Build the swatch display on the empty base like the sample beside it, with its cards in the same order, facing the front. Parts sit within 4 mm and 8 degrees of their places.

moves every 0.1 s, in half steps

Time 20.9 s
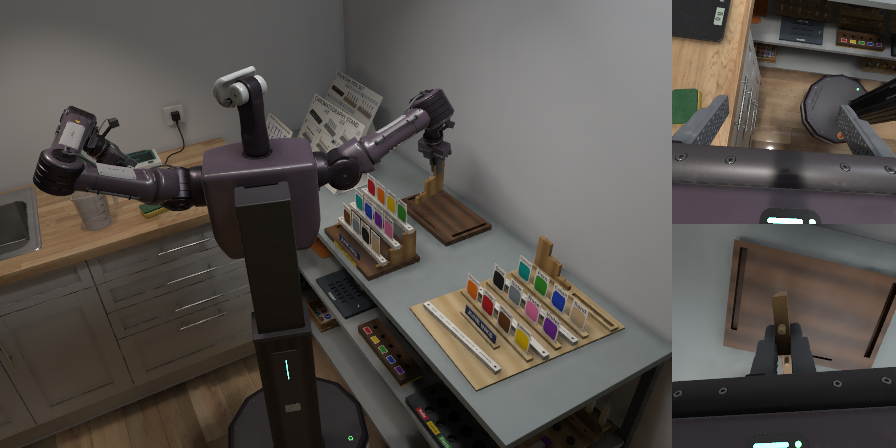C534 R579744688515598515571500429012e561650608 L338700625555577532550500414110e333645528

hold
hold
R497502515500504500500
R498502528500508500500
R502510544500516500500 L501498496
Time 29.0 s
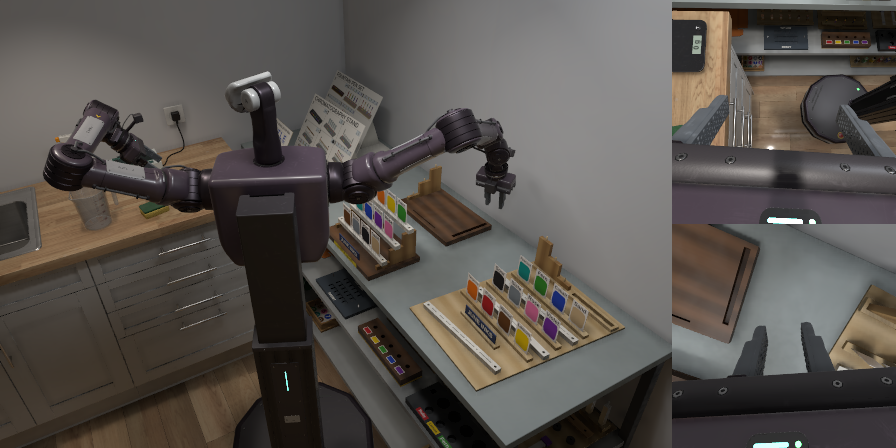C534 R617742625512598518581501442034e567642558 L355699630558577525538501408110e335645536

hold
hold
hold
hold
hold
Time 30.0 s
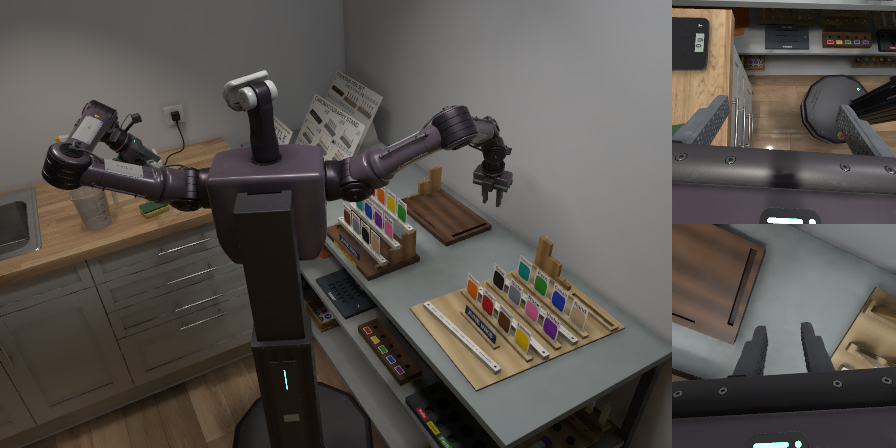C534 R615742628512598517583500444034e567642559 L353700632559577524538500408110e335645536

R527498470500480500500
R545500453500464500500
R560504442500452500500
R568506434500446500500
R568506434500444500500
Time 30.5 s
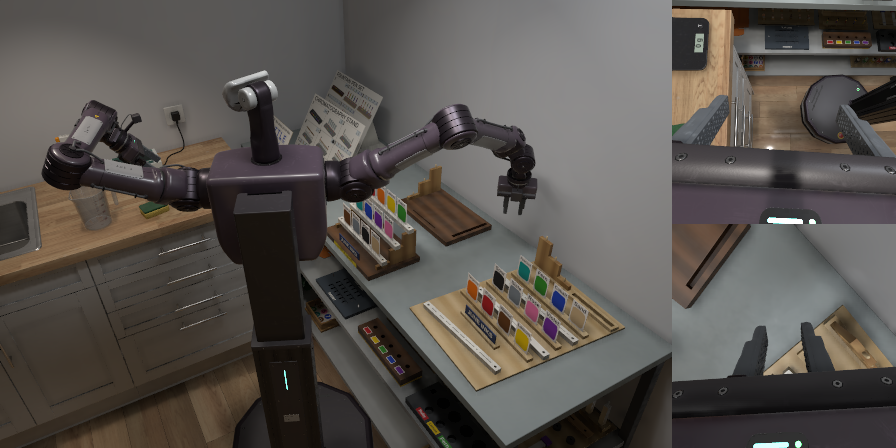C534 R631743614504598520598500481034e567642560 L353700631559577524538500408110e335646536

R569504433501444498500
R569504433501444498500
R567504432500444500500
R563508434500446500500
R549518451500458500500
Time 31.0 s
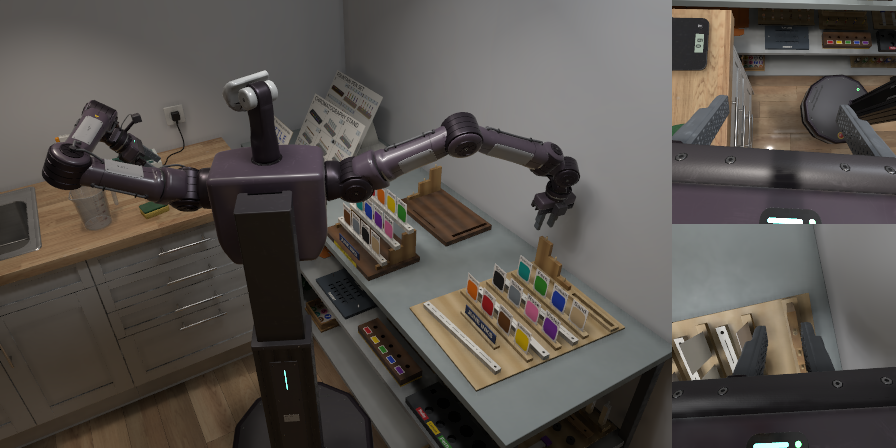C534 R649745596493598519594500533034e573651568 L353700632559577524538500408110e335646536

R531528468500474500500
R515532481501488498500
R506528492
R501514496
hold
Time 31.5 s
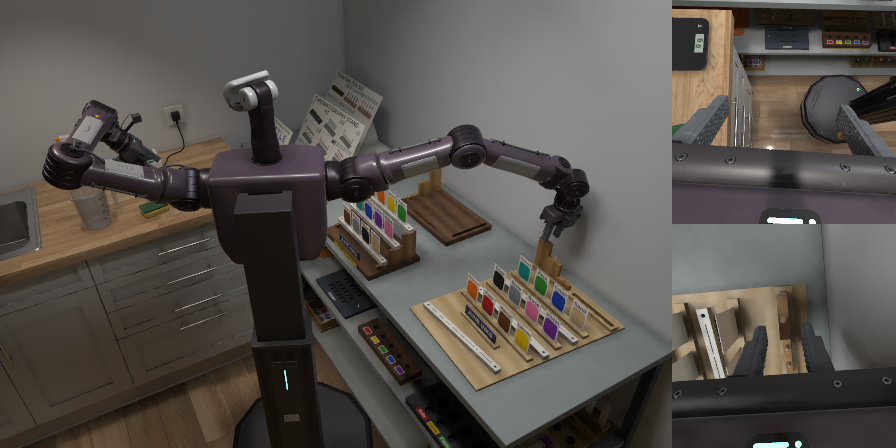C534 R653752593492598519591500541034e576660570 L353700632559577524538500408110e335645536

hold
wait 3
R496498499
hold
hold
hold
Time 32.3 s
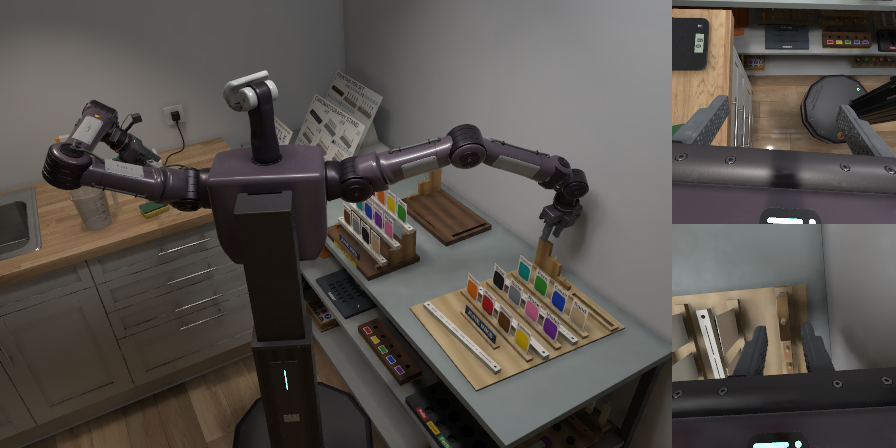C534 R652752593492598519591500541034e576660570 L353700632559577524538500408110e335645536

R498510496
R499524494500498500500
R501536496
R499538497
R498536499
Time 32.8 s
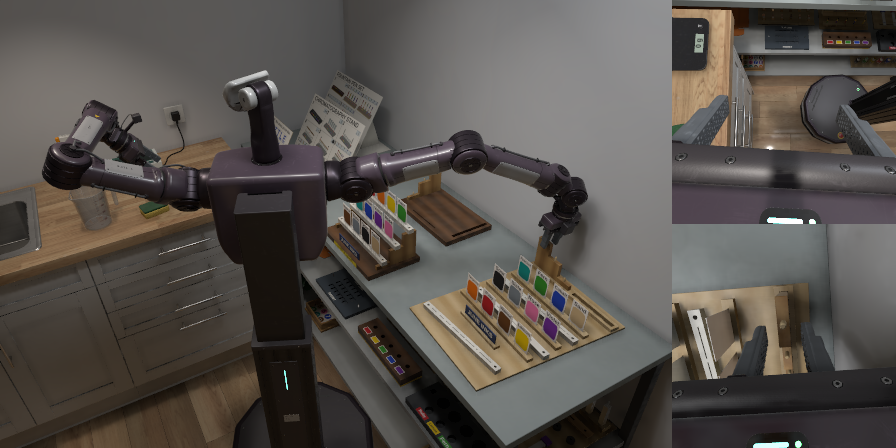C534 R652760593491598519591500542034e578665570 L353700632559577524538500408110e335646536

R498528499498500499466
R498514496
hold
hold
R498498499
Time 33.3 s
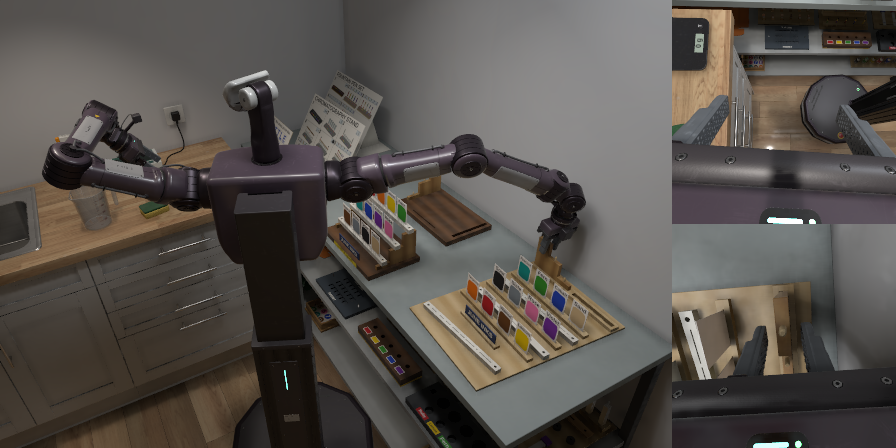C534 R652764593491598518591500542027e578667571 L353700632559577524538500408110e335645536

R498498499
hold
hold
R497494498
R497478498
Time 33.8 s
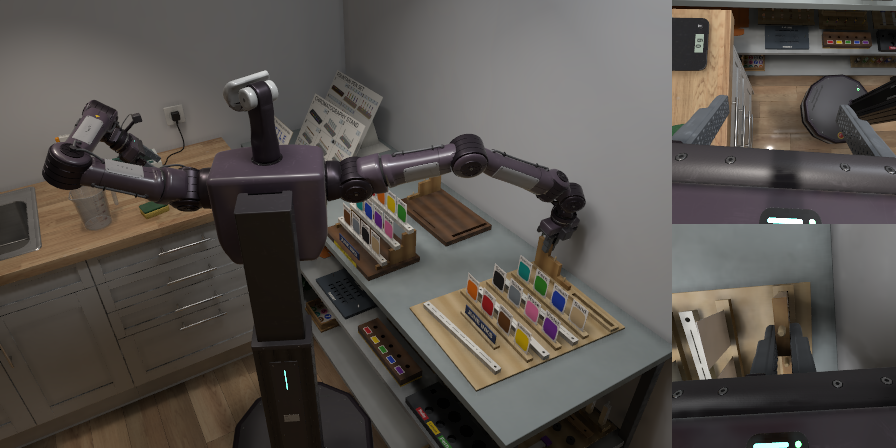C534 R652763593492598518591500542012e578667571 L353700632559577524538500408110e335645536

R497456501502502501500
R491430511502506501500
R480416523500514500500
R467424546501534498500
R454442566500550500500
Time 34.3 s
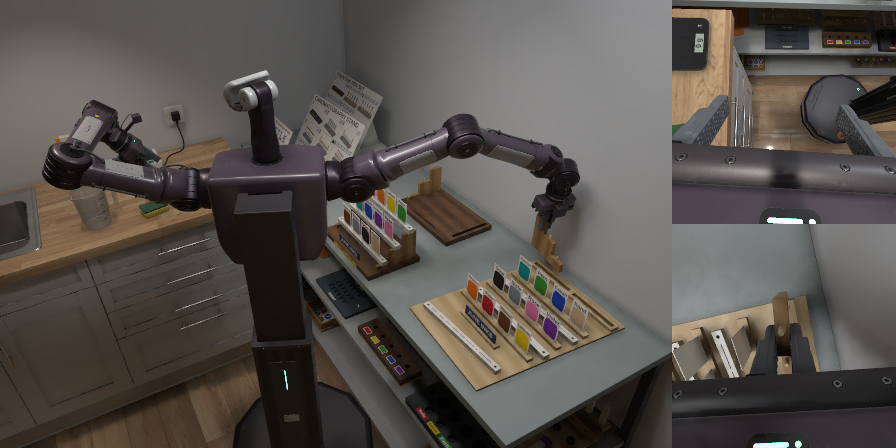C534 R647745601496598520597500523012e573652569 L353700631559577524538500408110e335645536

R450454575500556500500e475452483
R451458578500558500500
R449460577500556500500
R447462576500556500500
R447462576502556501500
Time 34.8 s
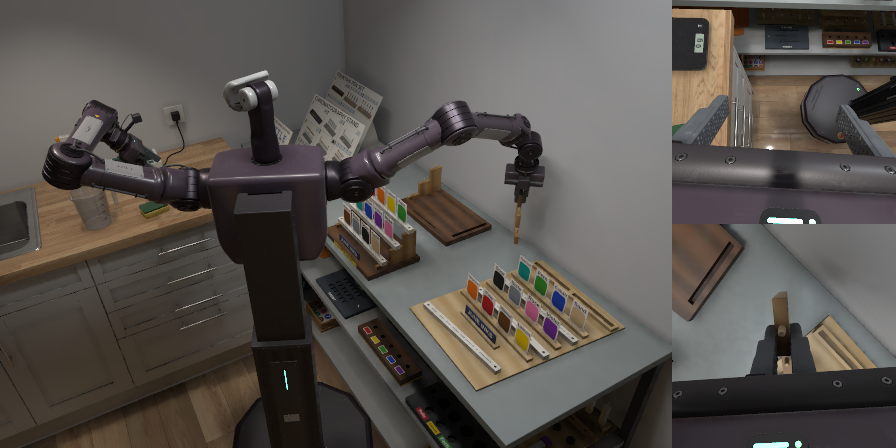C534 R633735623507598519595499469012e568642566 L353700632559577524538500408110e335646536

R447464576502556501500
R446474577502556501500
R445486579500558500500
R444502580500560500500
R445518576500558500500
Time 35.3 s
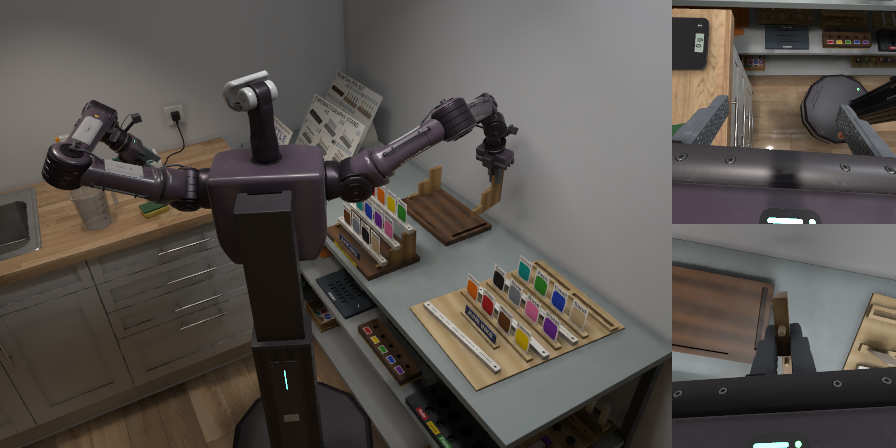C534 R618731645516598513564499423012e568642572 L353700632559577524538500408110e335646536

R455544561502544501500
R467570543502530501500
R483586522502516501500
R495590504
R499574497
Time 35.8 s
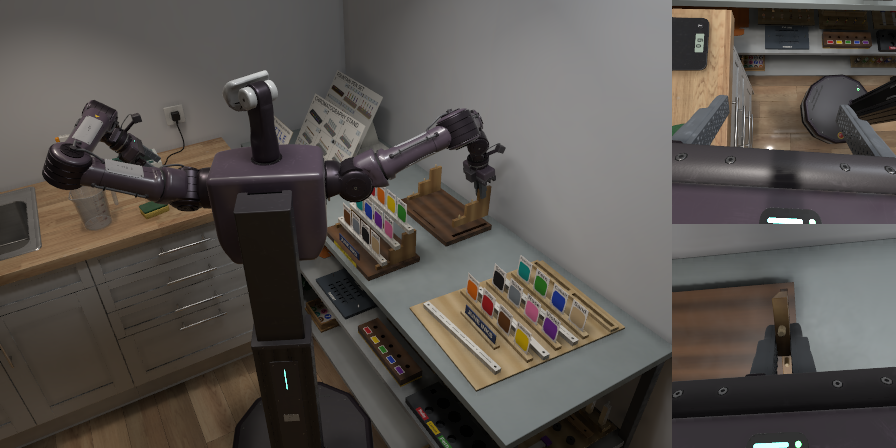C534 R613753653518598509547500412012e573654582 L353700632559577524538500408110e335646536

R499550497
R497522498
R497504498
hold
hold
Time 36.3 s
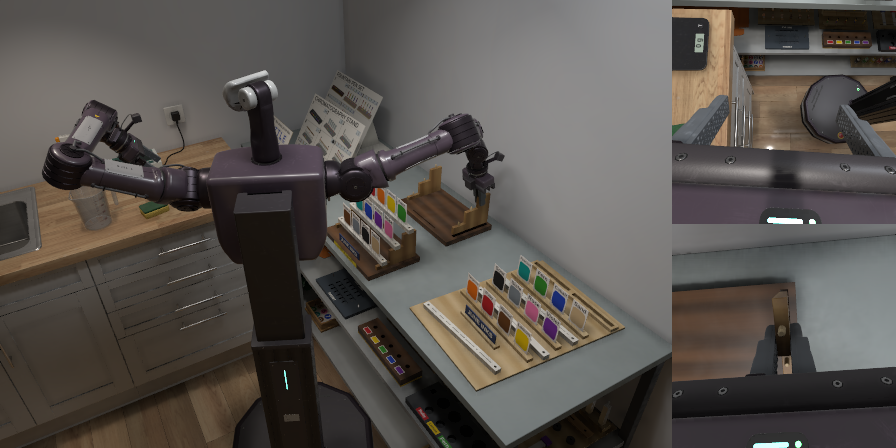C534 R613758653518598510548500412012e575658583 L353700632559577524538500408110e335646536

R499498497
R501500498
R501504498
R501504498500502500500
R499504497
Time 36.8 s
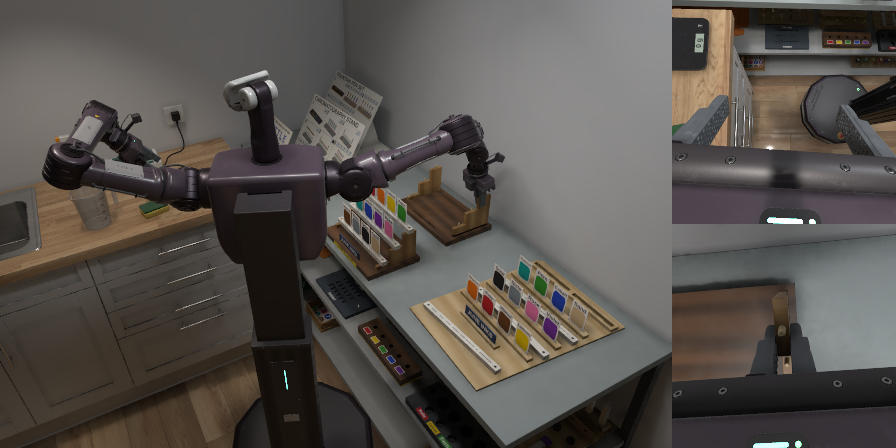C534 R613759654518598510547500412012e575658584 L353700632559577524538500408110e335646536

R499506497
R499508497
R498508499
R497508498
R497508498
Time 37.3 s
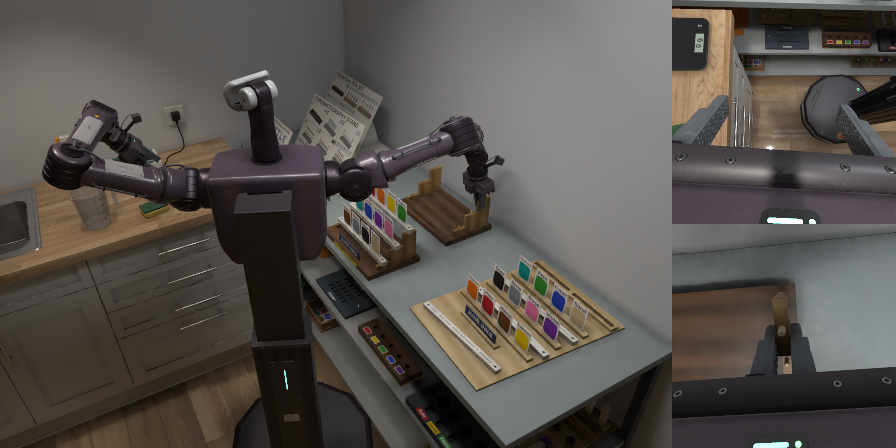C534 R613762654518598510547500412012e575660584 L353700632559577524538500408110e335646536

R498508496
R498508496
R498508496
R497504498
hold
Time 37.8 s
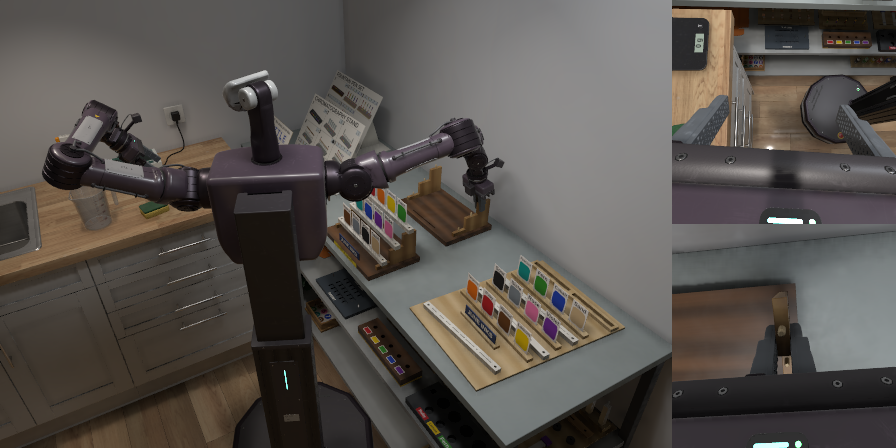C534 R613764654518598510547500412012e576661585 L353700631559577524538500408110e335646536

hold
R499498497
hold
hold
hold
R499498497500500500522
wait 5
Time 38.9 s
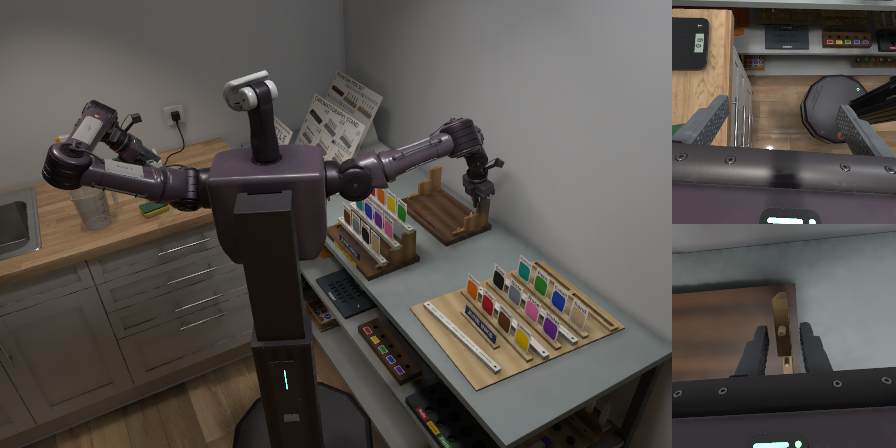C534 R613764654518598510547500412034e576661585 L353700632559577524538500408110e335646536

hold
hold
R497490498500500500492
R497472498
R498448496
R497422493
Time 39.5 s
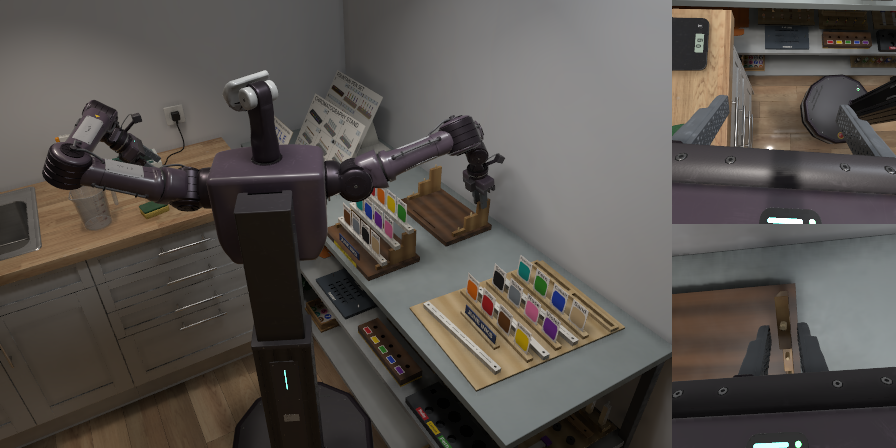C534 R613758654518598510547500412026e575658584 L353700632559577524538500408110e335646536

R499404487
R500402471
R503416452500504500500
R506446430501518503500
R508476412499528504500
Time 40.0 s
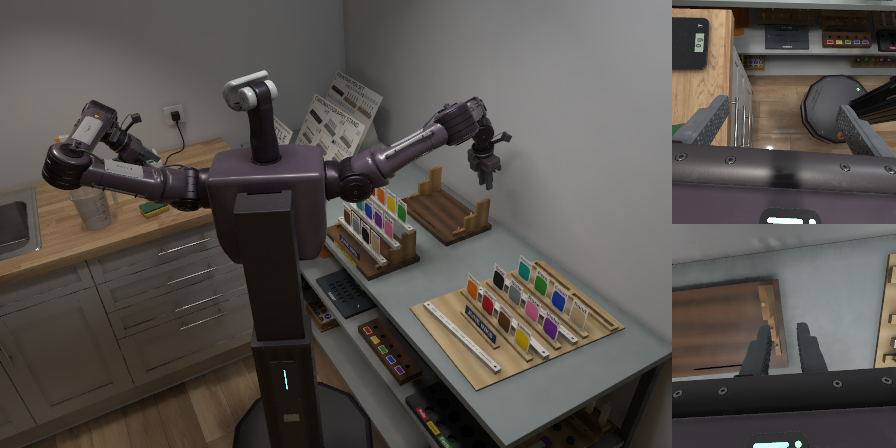C534 R614735644518598509542501409026e570646572 L353700632559577524538500408110e335646536

R509502403501530506500
R510516398501528506500
R511524397501526503500
R510526398501526503500
R509526400499526504500
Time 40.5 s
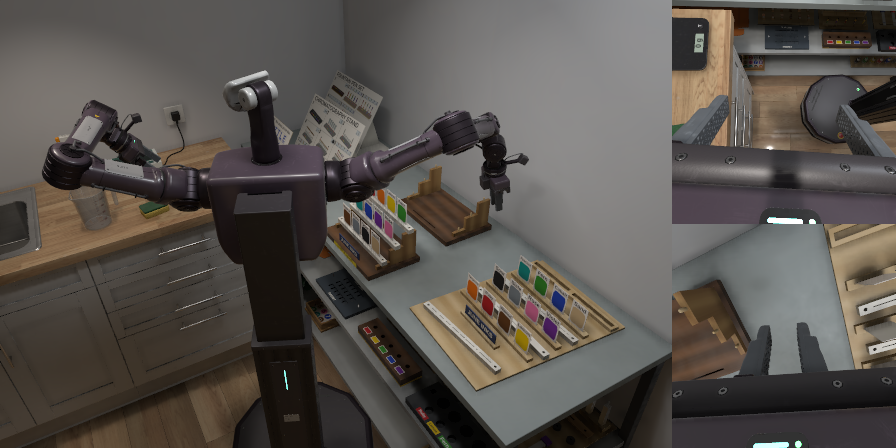C534 R617740616516599506516503401026e566643554 L353700631559577524538500408110e335646536

R510526398499526504500
R510526398501526503500
R510524398501526503500
R508524397502526504500
R508526397502526504500
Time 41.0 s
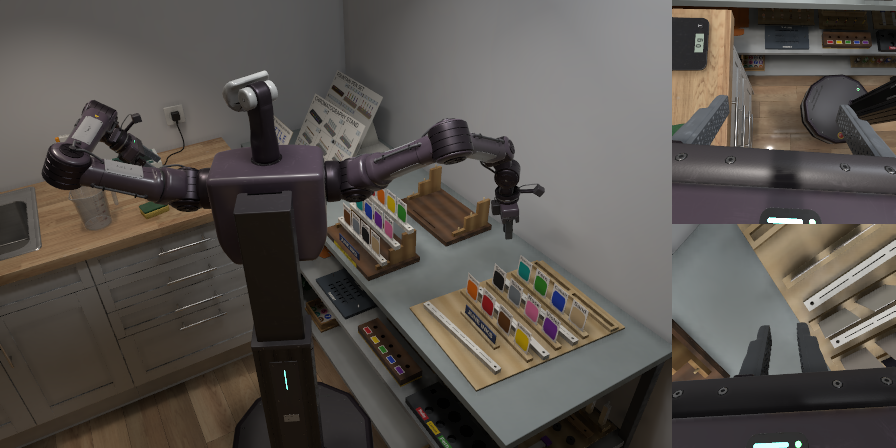C534 R620747588513599503490504401026e561643542 L353700632559577524538500408110e335646536

R510526398501526503500
R510526398499524504500
R510526398499524504500
R510524398501526503500
R504524400501528503500
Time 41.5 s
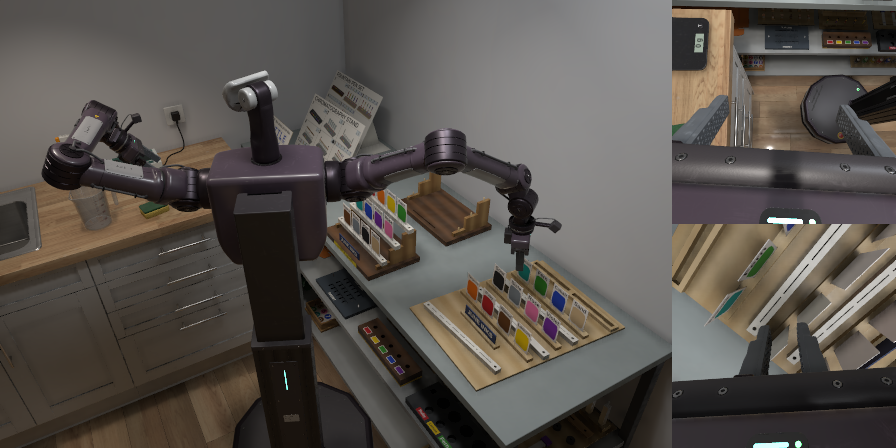C534 R623755560510600501466504406026e557645533 L353700631559577524538500408110e335646536

R492522403501528503500
R479516416501526503500
R467510430501526503500
R460506445501524503500e482464512
R456504451501522503500e493436553
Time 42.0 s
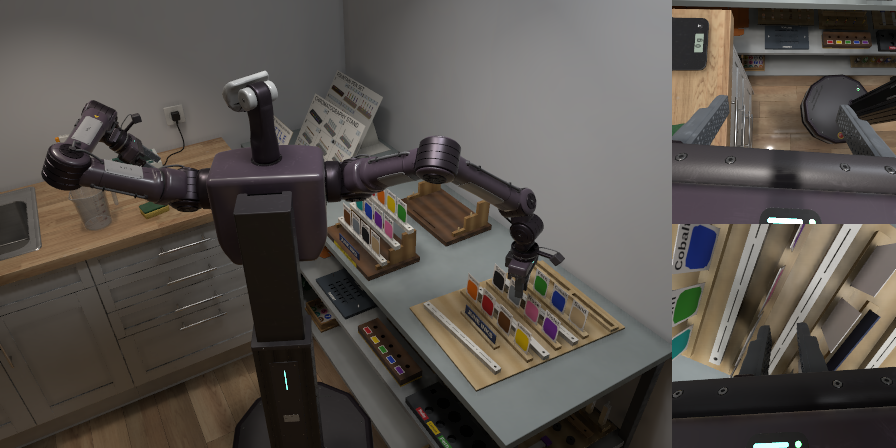C534 R617760538507600500443504418026e552643528 L353700631559577524538500408110e335646536

R448500458501522503500e497436565
R443498467501520503500e497448563
R436494474502520504500e496456564
R430492480502520504500e496462564
R424490481501520503500e497466563
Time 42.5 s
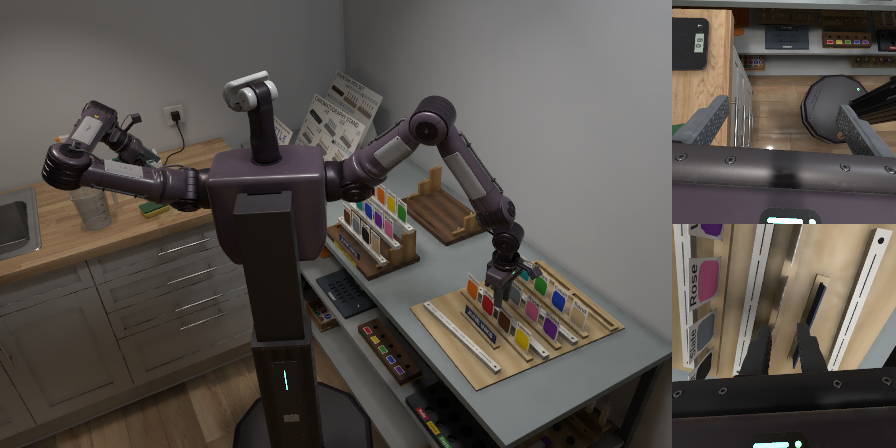C534 R600759529504600499428502431026e551629546 L353700631559577524538500408110e335646536

R420490483501520503500e496474557
R419492485502520504500e496482550
R423496485502520504500e500490543
R433500485501518503500e511498538
R447508489501514503500e518506531
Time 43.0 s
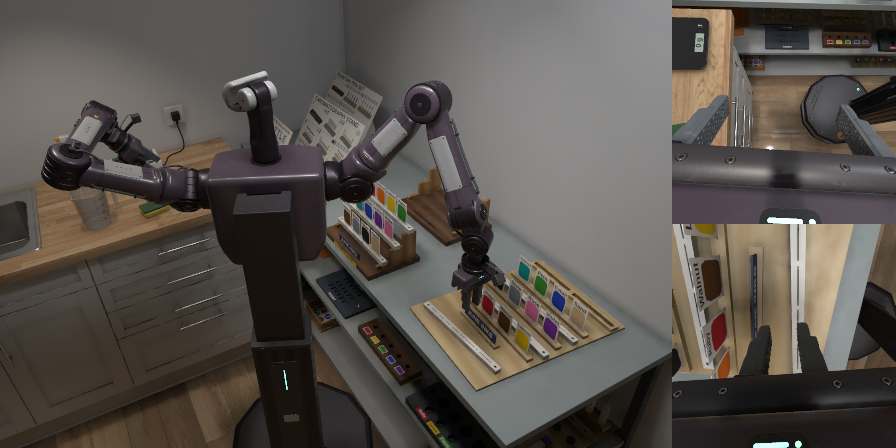C534 R578757525501600499416501446026e551624560 L353700631559577524538500408110e335646536

R469516492e522514517
R486518496500502500500e520516506
hold
R501504498
hold
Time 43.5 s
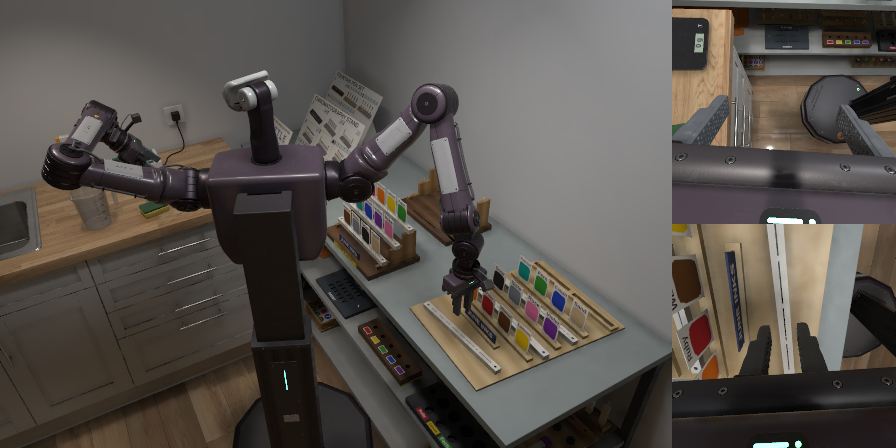C534 R574760524501600500414500449026e554627562 L353700631559577524538500408110e335645536

hold
hold
hold
R503500499
hold
hold
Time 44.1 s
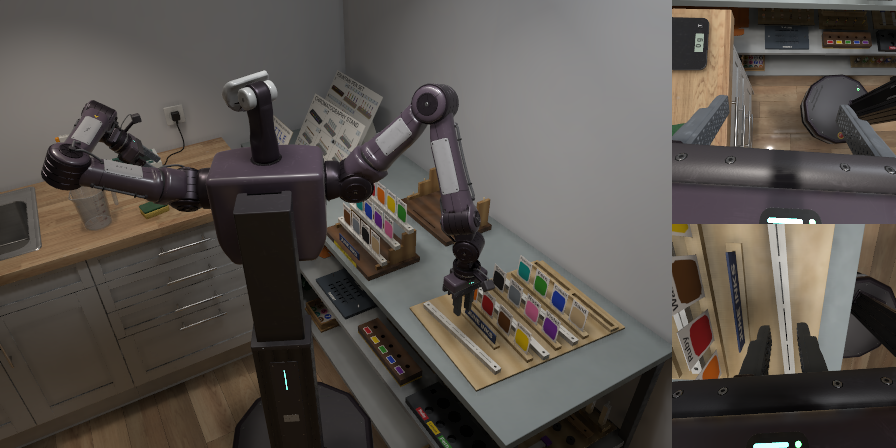C534 R574760524501600500414500449026e555627562 L353700631559577524538500408110e335645536

R500516500e518518505
R500536500e538536511
R502556501e554556512
R502570501502500501500e555566500
R502572501e544562488
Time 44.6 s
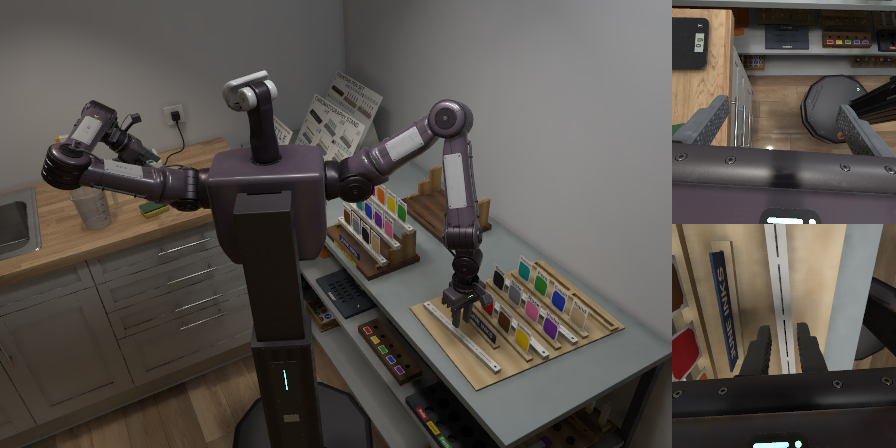C534 R574774524500600500414500449026e565638564 L353700631559577524538500408110e335645536

R502564501
R498548499
R498534499
R500518500
hold
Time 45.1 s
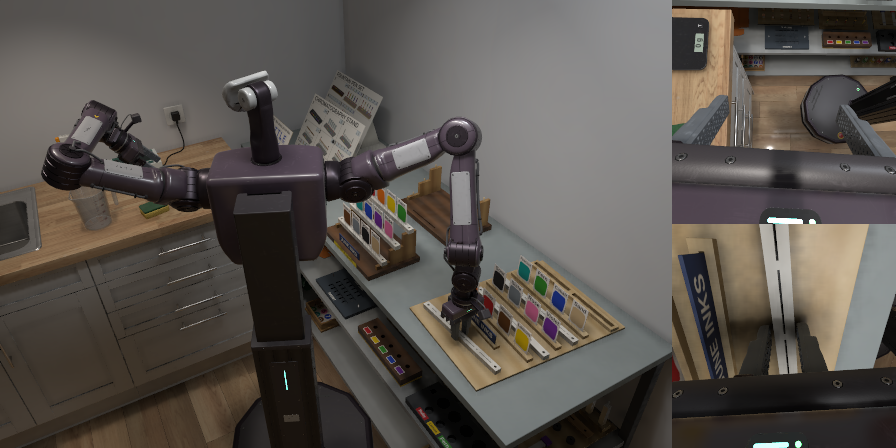C534 R575784525500600500414500449026e571649561 L353700631559577524538500408110e335645536

hold
R498498499500500500474
hold
hold
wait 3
R500496500
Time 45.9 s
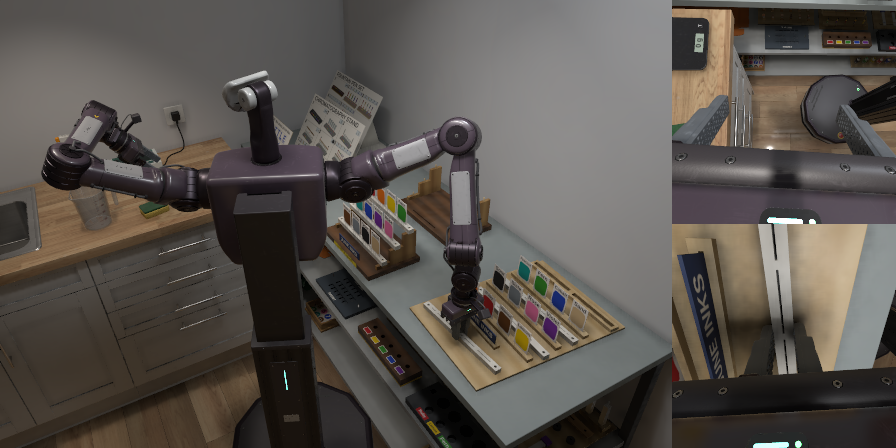C534 R575784524500600500414500449019e571649561 L353700631559577524538500408110e335646536

R500478500
R502452501
R506424506
R512406518
R527412539e457440565
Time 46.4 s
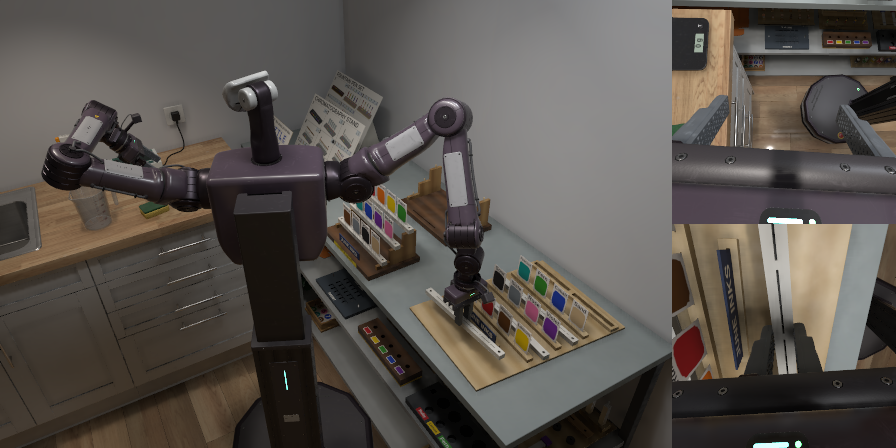C534 R576768526500600500414500449019e563635566 L353700631559577524538500408110e335646536

R544430560e471468587
R556458575e478480569
R562482584500502500500
R565494586
R563498585
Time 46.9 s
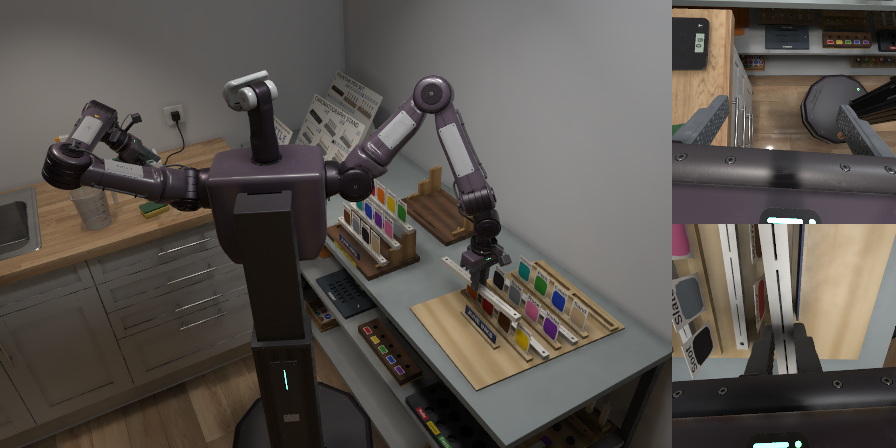C534 R591758547500600500414500450019e556629582 L353700632559577524538500408110e335646536

R557498588
R551498594
R541498597
R531500602501502498500
R517502605
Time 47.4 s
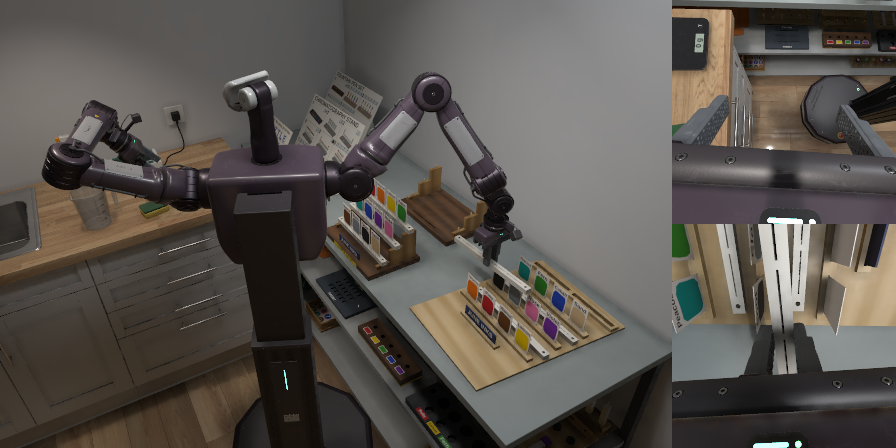C534 R604758575500600500413500450019e555628586 L353700632559577524538500408110e335646536

R505502604
R493502604502500501500
R483502604
R473504602
R467504600500502500500e505504496
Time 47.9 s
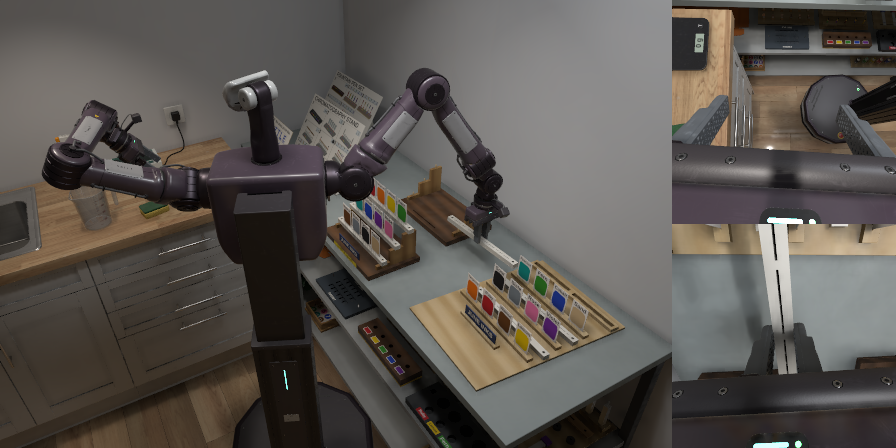C534 R601759604500600500413500451019e553629591 L353700632559577524538500408110e335646536

R465504599e518510476
R464502601e530520477
R465502599e533530491
R465504599e525532517
R466504602500502500500e511530541
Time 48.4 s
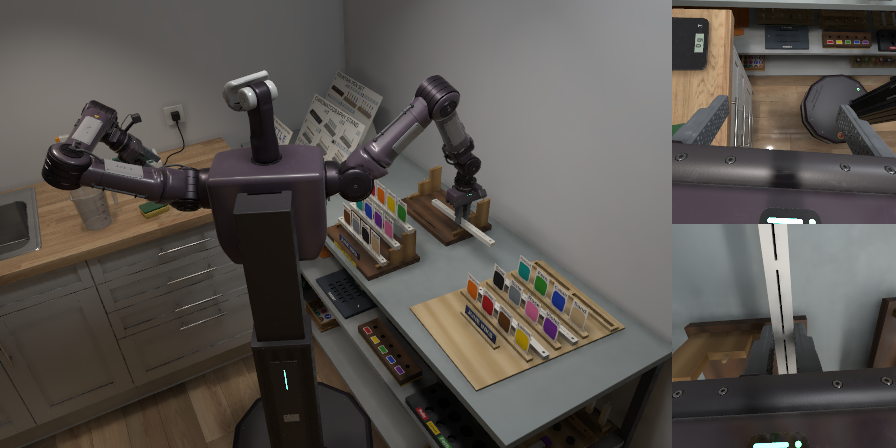C534 R592760633500600500413500452019e560634589 L353700631559577524538500408110e335645536

R465504604e502528554
R464504601e496526560
R464502601e490526565
R465502599503500499500e483528568
R466506595
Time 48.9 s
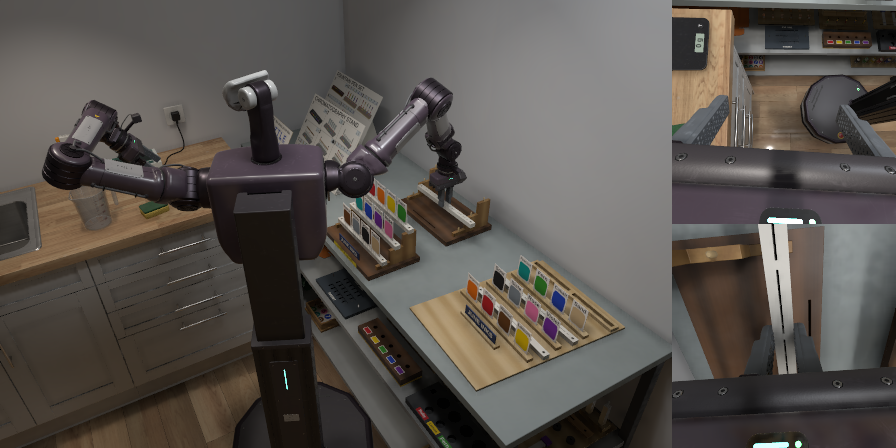C534 R582762662500600500412500453019e558642606 L353700632559577524538500408110e335645536

R472518575e491540554
R481532550502502501500e499544540
R492536523e503538528
R498532506e501528520
R500518500e499516512
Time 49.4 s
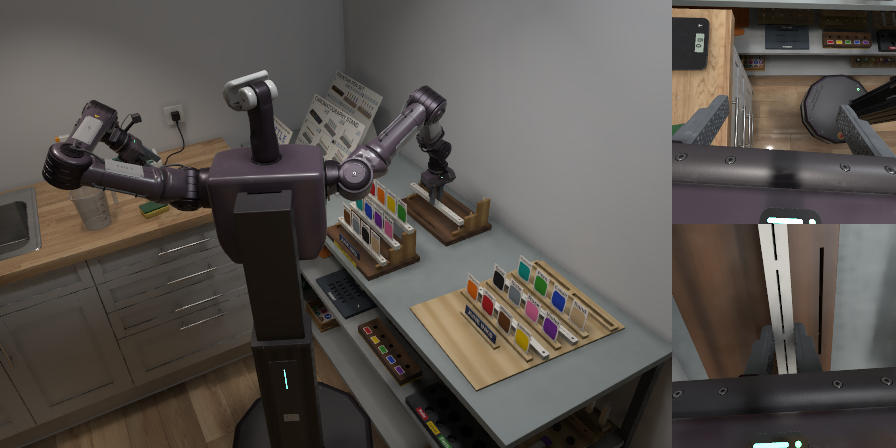C534 R578770674500600500412500453019e557651616 L353700632559577524538500408110e335646535

Re500508507
hold
R499498497
R499500497
R499502497
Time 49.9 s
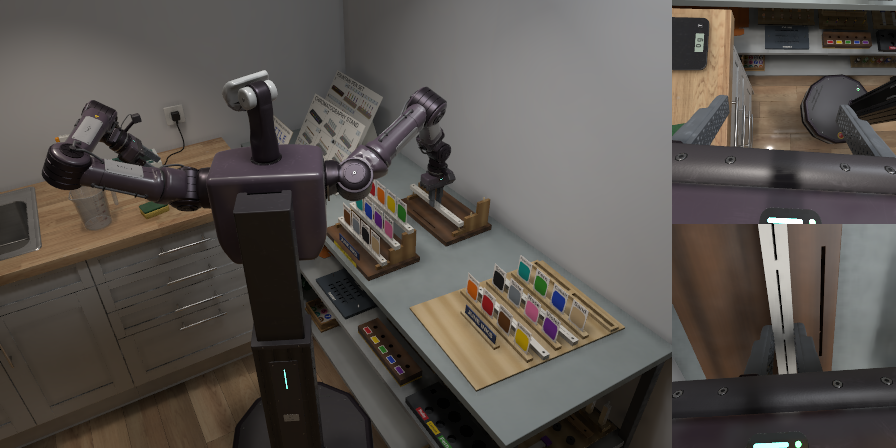C534 R577771675500600501412500453019e557652616 L353700632559577524538500408110e335646536

R501506496498500499500
R501506496
R499506497
R500506500
R501508498
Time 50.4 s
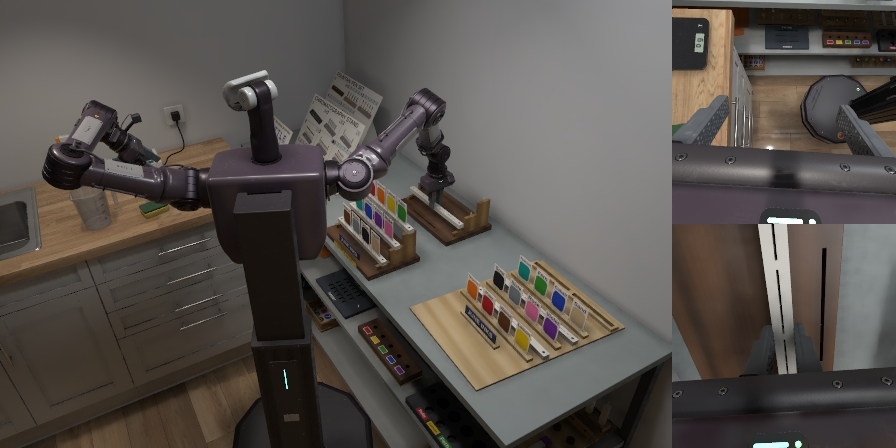C534 R577773674500600500412500453019e557653617 L353700632559577524538500408110e335646536

R499510497
R499510497
R498508499
R497510498
R498510496
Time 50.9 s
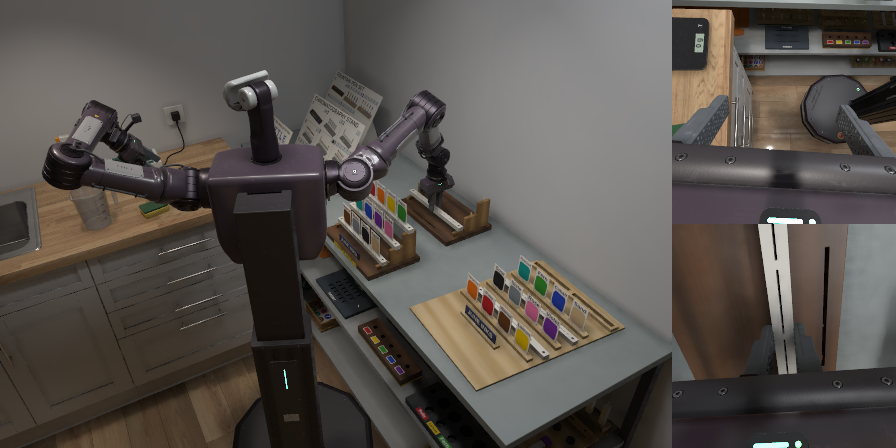C534 R577776674500600500412500453019e557655618 L353700632559577524538500408110e335646536

R499508497
hold
hold
R499504497
hold
R501500498
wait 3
R501498498
hold
hold
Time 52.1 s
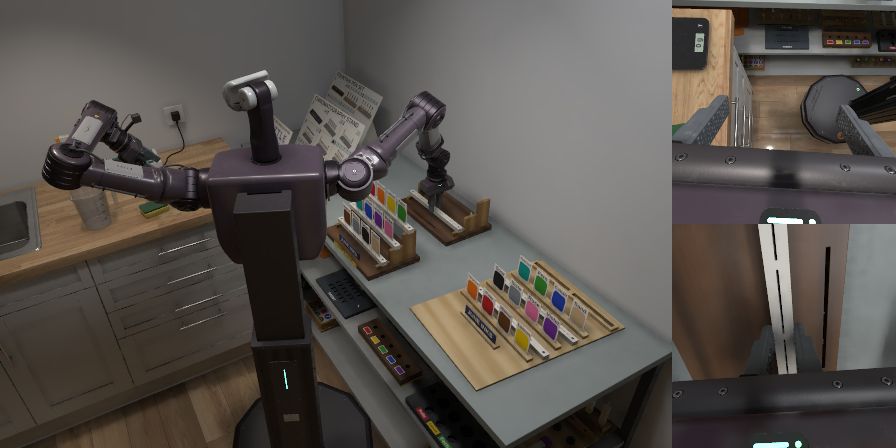C534 R577777674500600500412500453019e557656618 L353700632559577524538500408110e335646536

hold
R499498497500500500511
hold
hold
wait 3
R499500497500500500496
